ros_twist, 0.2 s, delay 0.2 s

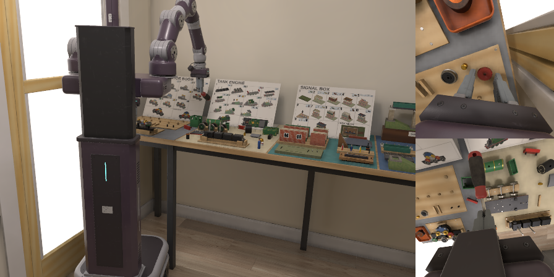R 463 -315 227, 6 -3 -100, -29 -96 1, 5. L 570 111 27, -1 0 -100, 73 68 -1, 41. Base. Camera -1618 -545 507, 96 8 -26, 9 -100 3

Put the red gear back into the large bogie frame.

right_twist: {linear: {x: 0.000, y: 0.000, z: 0.000}, angular: {x: 0.00, y: 0.00, z: 0.00}}
right_gripper: {position: 0.000}
left_twist: {linear: {x: 0.000, y: 0.000, z: -0.004}, angular: {x: 0.01, y: 0.01, z: 0.00}}
left_gripper: {position: 0.041}
cmd_vel: {linear: {x: 0.000, y: 0.000}, angular: {z: 0.00}}
